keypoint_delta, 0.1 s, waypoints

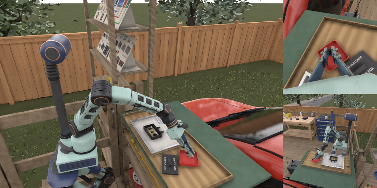R 273 752 763, 55 78 -31, -50 1 -87, 13. Camera 1678, 0 46 89, 100 -1 0

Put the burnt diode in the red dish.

R500516499493500491507500513
